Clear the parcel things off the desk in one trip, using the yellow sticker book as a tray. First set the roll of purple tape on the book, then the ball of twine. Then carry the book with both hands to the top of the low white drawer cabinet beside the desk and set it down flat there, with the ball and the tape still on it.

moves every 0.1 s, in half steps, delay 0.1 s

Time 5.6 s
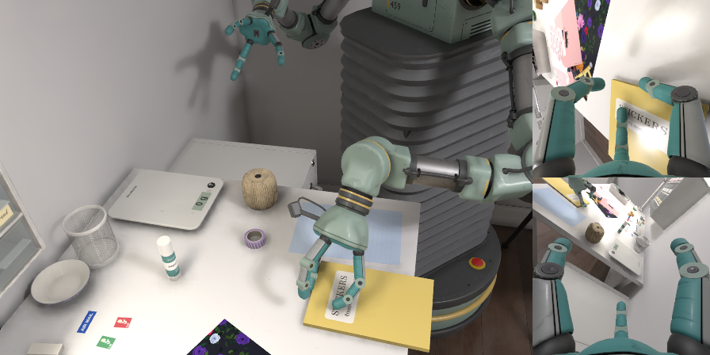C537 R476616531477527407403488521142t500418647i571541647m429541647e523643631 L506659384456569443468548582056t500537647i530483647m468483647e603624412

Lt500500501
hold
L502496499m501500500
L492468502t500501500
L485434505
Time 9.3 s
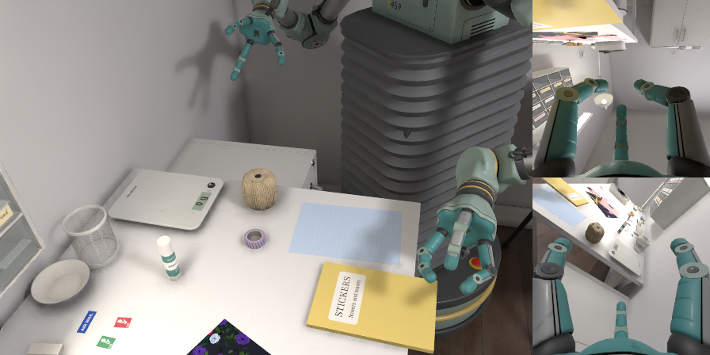C537 R476616531477527407403488521142t500418647i571541647m429541647e522643631 L556640373451510414580544460043t500529647i525485646m474486647e639595404

L529528495471516472500
L527528496471516472500
L523528498471516472500
L521530499471518472500
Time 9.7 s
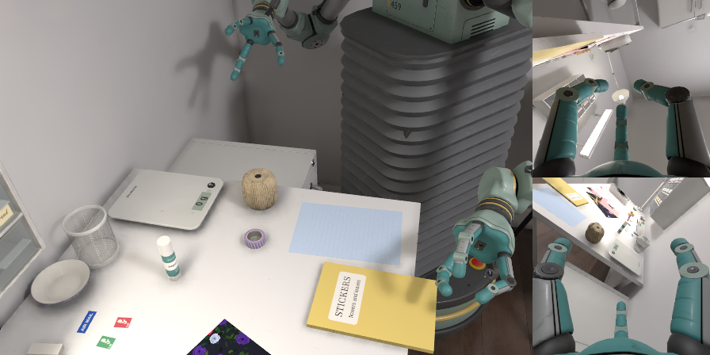C537 R476616531477527407403487521142t500418647i571541647m429541647e522643631 L561646372443503418581519445043t500529647i525485646m474486647e642594405

L519532498471518472500
L514532498470516474500e493508499
L511534499470516474500
L507532501469516473500
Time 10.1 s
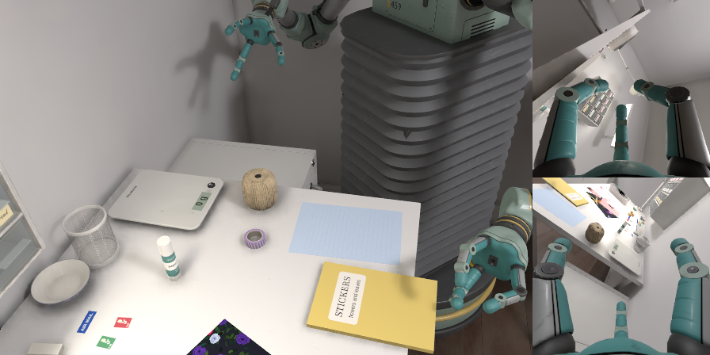C537 R477616531477527407403487521142t500418647i571541647m429541647e522643631 L565652372434499425575493434043t500529647i525485646m474486647e643595405

L505534502471516472500
L503536501471516472500
L498536501471516472500
L495534503472516474500
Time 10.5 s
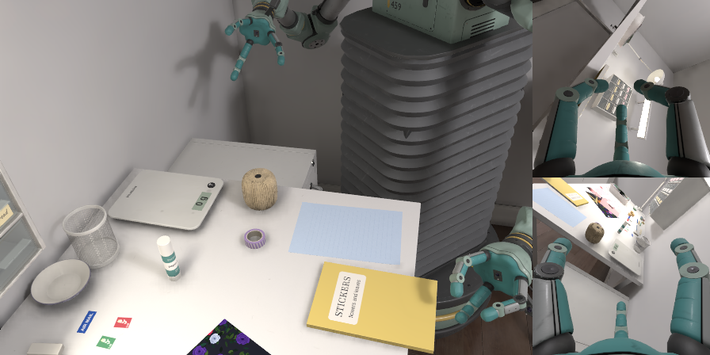C537 R476616531477527407403487521142t500418647i571541647m429541647e522643631 L565659372426498433564466431043t500529647i525485646m474486647e641598405

L495522504481510483500
hold
hold
hold
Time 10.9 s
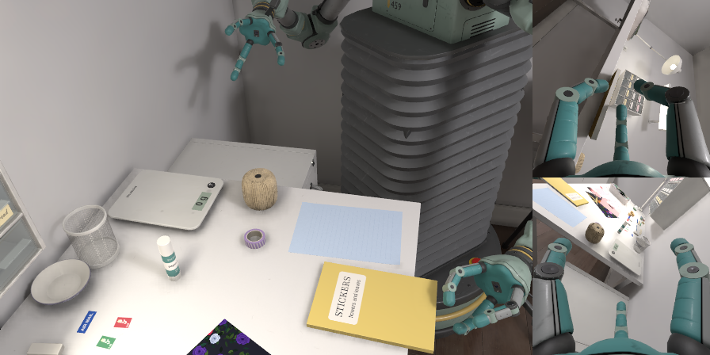C537 R476616531477527407403487521142t500418647i571541647m429541647e522643631 L564664373421498439554450432043t500529647i525485646m474486647e639601406

L502496499
hold
L488498503
L468498511
L449500518
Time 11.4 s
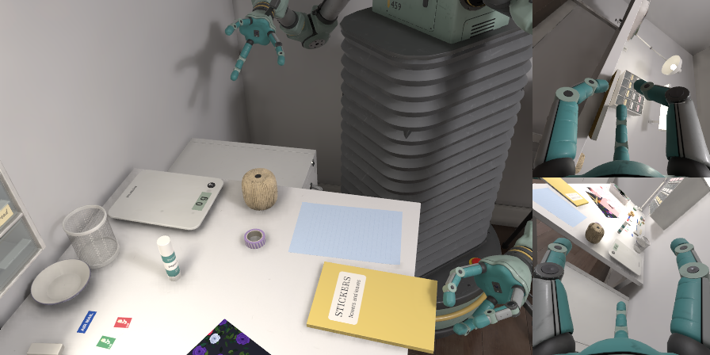C537 R476616531477527407403487521142t500418647i571541647m429541647e522643631 L564664372421499438554450432043t500529647i525485646m474486647e639601405

L441500521
L446498521
L455496517
L470498512
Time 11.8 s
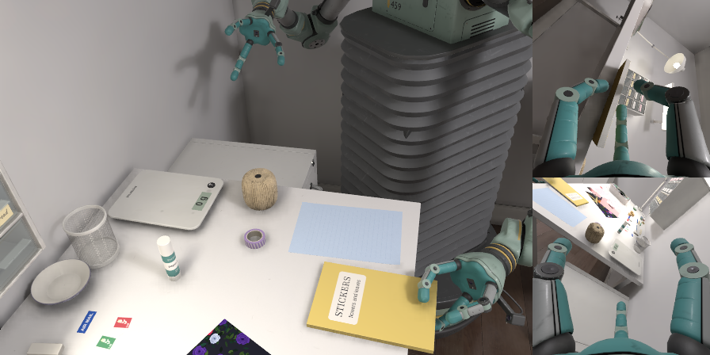C537 R476616531477527407403488521142t500418647i571541647m429541647e522643631 L555665375421498438554450432043t500529647i525485646m474486647e635605405

L485498505
hold
hold
L501496502
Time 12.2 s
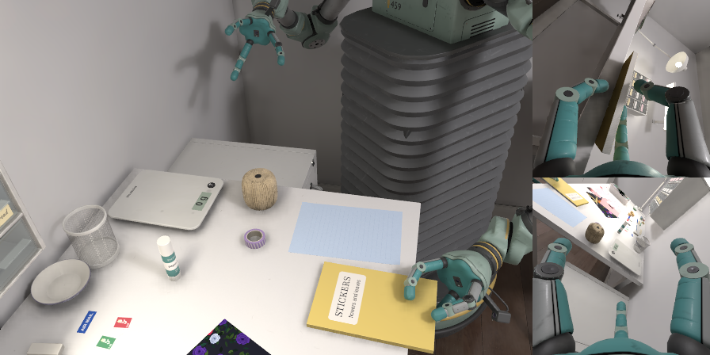C537 R476616531477527407403487521142t500418647i571541647m429541647e523643631 L549665377421499438554450432043t500529647i525485646m474486647e633606405

hold
hold
L502496504
L500494504
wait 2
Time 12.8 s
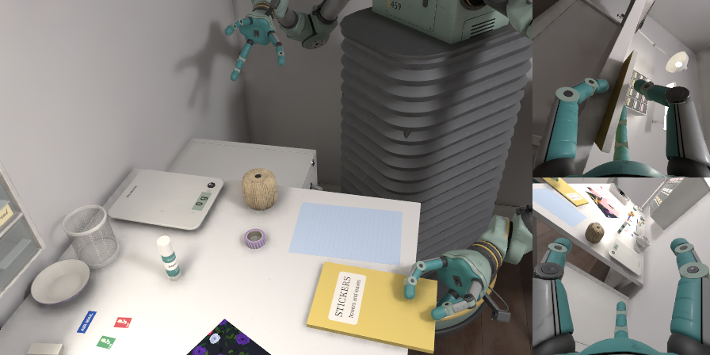C537 R476616531477527407403488521142t500418647i571541647m429541647e523643631 L549665377421499438554450432043t500529647i525485646m474486647e633606405

hold
Lt500496500i497502500m504502500
Lt500495500i496502500m505502500
Lt500495500i496502500m505502500
Lt500495500i496502500m505503500
Lt500495500i496502500m505503500
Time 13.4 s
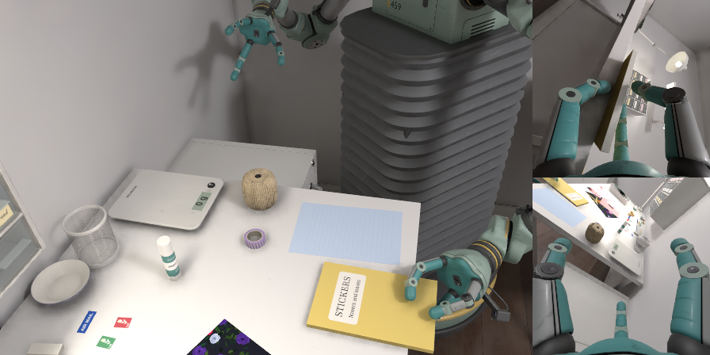C537 R476616531477527407403487521142t500418647i571541647m429541647e523643631 L549665377421498438554450432036t500525647i523487646m477487647e633606405

Lt500495500i496503500m505503500
Lt500495500i496503500m505503500
Lt500495500i496503500m505503500
Lt500495500i496502500m505503500
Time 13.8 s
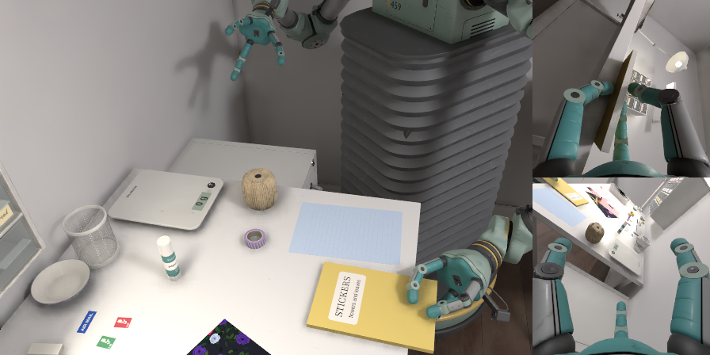C537 R476616531477527407403487521142t500418647i571541647m429541647e523643631 L549665377421498438554450432023t500519647i518490647m483490647e633606405

Lt500495500i496502500m505503500
Lt500495500i495502500m505503500
Lt500495500i500500499m505503500
Lt500495500i501500499m505503499
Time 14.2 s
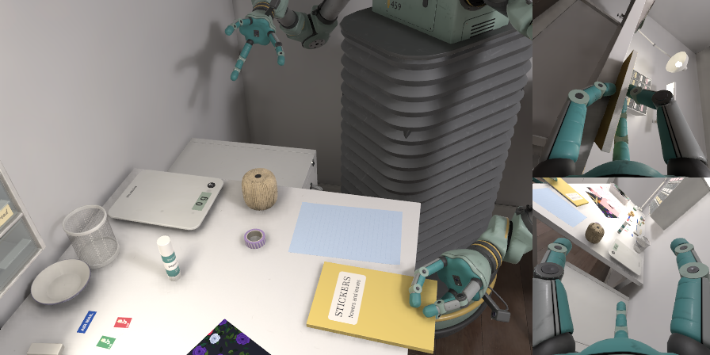C537 R476616531477527407403487521142t500418647i571541647m429541647e523643631 L549665377421499438554450432012t500513647i515491647m489494647e633606405

Lt500497500m506503499
Lt500493496i490506495m510505494
Lt500481487i473515482m524513481
Lt500472479i463521469m533518467
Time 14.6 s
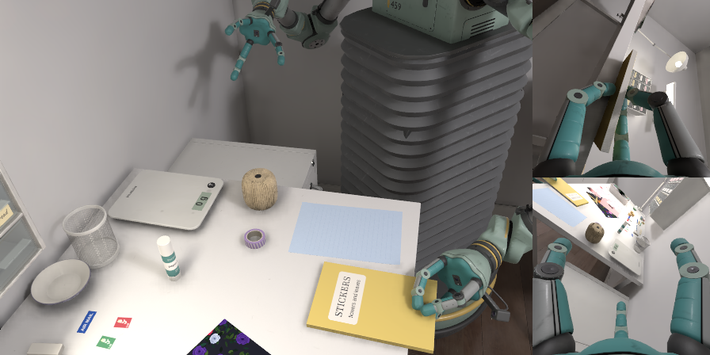C537 R476616531477527407403487521142t500418647i571541647m429541647e523643631 L549664377421498438554450432005t500508646i515492646m494497646e633606405

Lt500473480i464521469
Li465520471m532518468
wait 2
L503500501503500510500
L503504501507500519500
L503508501508500525500i465520470
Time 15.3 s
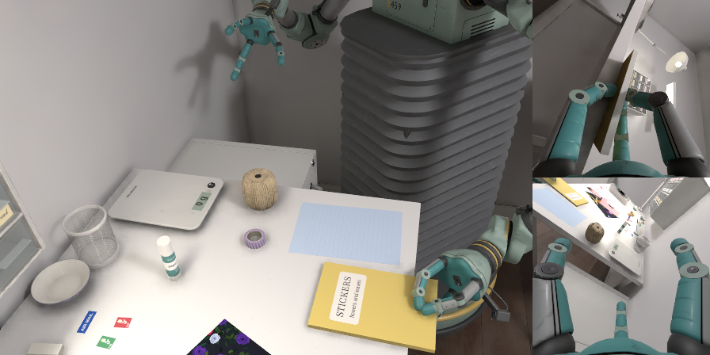C537 R476616531477527407403487521142t500418647i571541647m429541647e523643631 L549665377421498438555451432002t500506645i513493645m495498645e633607405

L504508503507502523500t500473479i463521468m534519465
L503506507505506515500t500469475i460522462m537520459
R501498502 L507502514501510506500t500466471i458524455m539522452
L509502523499514503500t500465468i457524452m540522448
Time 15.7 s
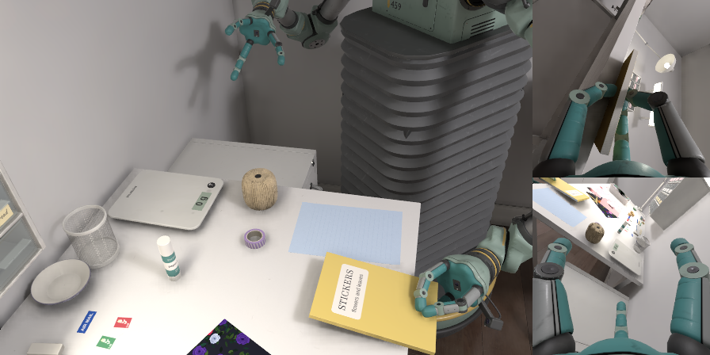C537 R477616531477527407403487521142t500418647i571541647m429541647e523643631 L550666377422489439560461430002t500506645i513493645m495498645e631612407

L510502526498514501500t500465469m540522449
L512502530498514501500t500466469e502496499
L514502533498516501500
L513500536498516501500
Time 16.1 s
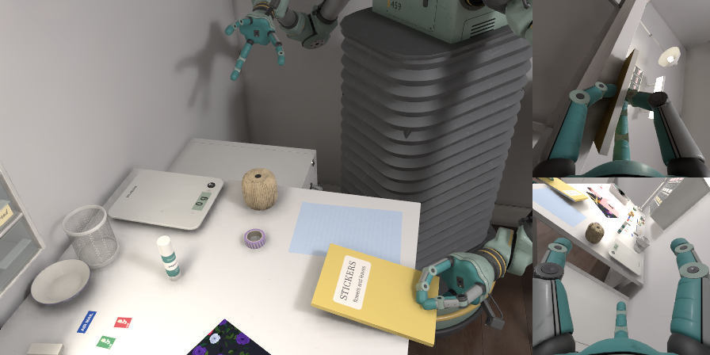C537 R477616531477527407403487521142t500418647i571541647m429541647e523643631 L551666381417487446554462425001t500506644i513493645m495498645e632611407

L513500536497516499500
L513500536497514499500
L514502533497516499500
L513502532498516501500
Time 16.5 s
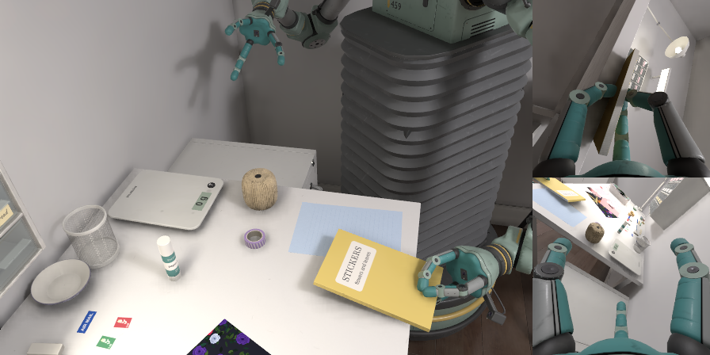C537 R476616531477527407403487521142t500418647i571541647m429541647e523643631 L553666387412486454548461421001t500506644i513493645m495498645e634610407

L512502530500516500500
L510500526500516500500
L509500523497514499500
L507502514497510499500
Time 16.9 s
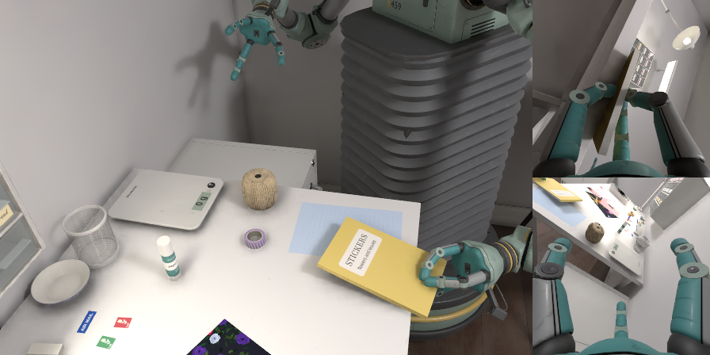C537 R477616531477527407403487521142t500418647i571541647m429541647e523643631 L555666393408485464539461417001t500506644i513493645m495498645e635610407

hold
hold
hold
L503500501500510500500
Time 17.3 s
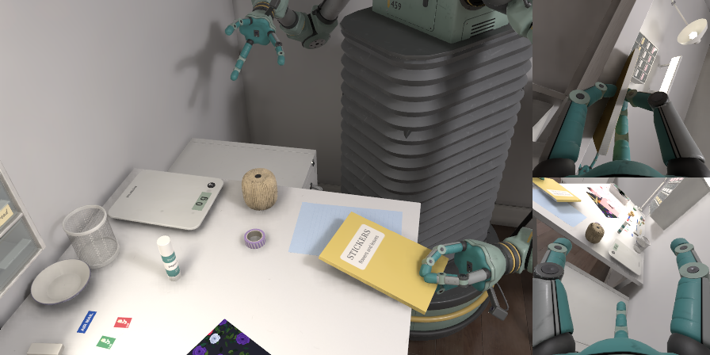C537 R476616531477527407403487521142t500418647i571541647m429541647e523643631 L555666394407484468536459416001t500506644i513493645m495498645e635610408

L503500501497518499500
L502498499496516491500
L500494500493510481500
L499490503492504475500
